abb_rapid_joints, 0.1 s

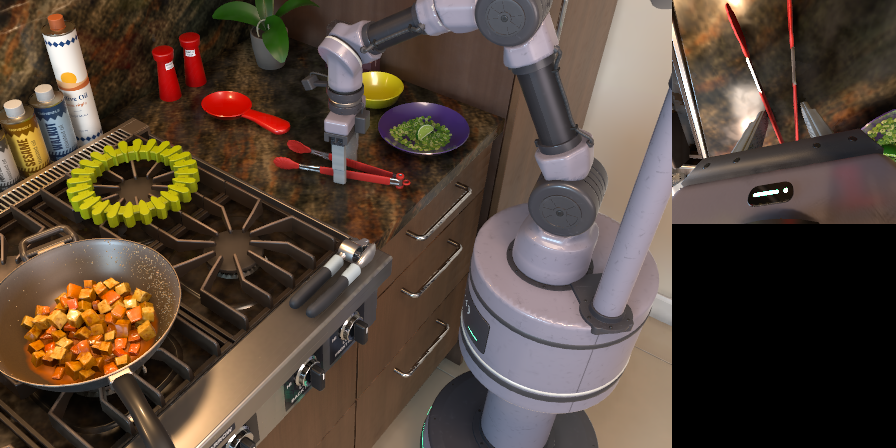R joints 35 20 104 -19 67 -25, 383 -246 928, -1 0 -100, -46 -89 0, 58. Torso joints 20. Camera 555 896 1809, -10 -74 -67, -99 13 0
MoveAbsJ [34.7,19.5,103.9,-18.6,67.1,-25.4], vmax, fine, tool0;
g_MoveTo 57.6;
Set_torso [20.4];

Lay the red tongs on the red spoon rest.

MoveAbsJ [35.6,13.0,114.0,-11.7,51.2,-22.8], vmax, fine, tool0;
